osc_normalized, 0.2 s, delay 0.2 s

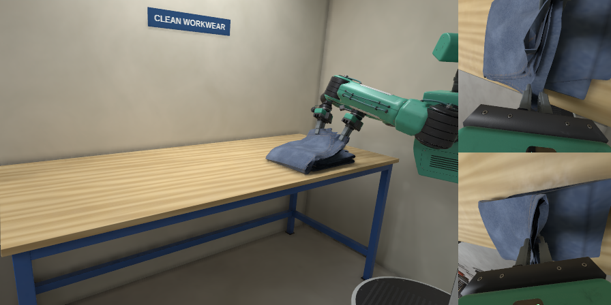R 650 -199 937, -4 44 -90, -24 -88 -42, 17. L 502 -158 934, 26 37 -89, -23 -87 -43, 12. Base. Camera -72 1409 1248, 62 -74 -25, -76 -65 5

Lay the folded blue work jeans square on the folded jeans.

[0.000, -0.002, -0.001, 0.000, 0.000, 0.000, 0.82, 0.001, -0.002, -0.001, 0.000, 0.000, 0.000, 0.88, -0.033, -0.132, -0.001]
